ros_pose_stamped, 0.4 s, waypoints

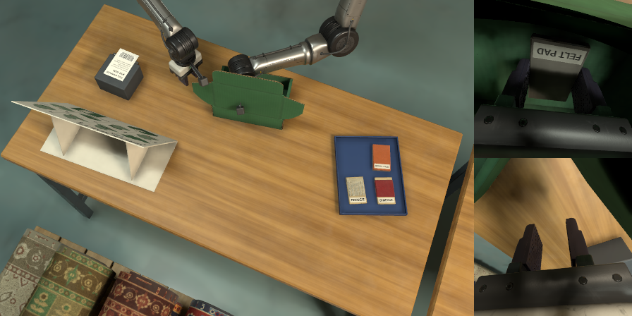R 485 -167 131, 0 0 -100, 96 -30 0, 33. L 425 -3 19, 0 0 -100, 23 -97 0, 55. Base. Camera 1174 362 1449, -35 -18 -92, -44 90 -1
right_pose: {position: {x: 0.4848, y: -0.1668, z: 0.1314}, orientation: {x: 0.805, y: 0.593, z: 0.000, w: 0.001}}
right_gripper: {position: 0.0335}
left_pose: {position: {x: 0.4254, y: -0.0031, z: 0.0193}, orientation: {x: 0.993, y: 0.115, z: -0.001, w: 0.001}}
left_gripper: {position: 0.0553}
base: {forward: 0.0000, left: 0.0000, turn_left: 0.000}

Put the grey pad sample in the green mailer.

right_pose: {position: {x: 0.4849, y: -0.1668, z: 0.1316}, orientation: {x: 0.805, y: 0.593, z: 0.000, w: 0.001}}
left_pose: {position: {x: 0.4257, y: -0.0030, z: 0.0193}, orientation: {x: 0.993, y: 0.115, z: -0.002, w: 0.001}}
left_gripper: {position: 0.0693}
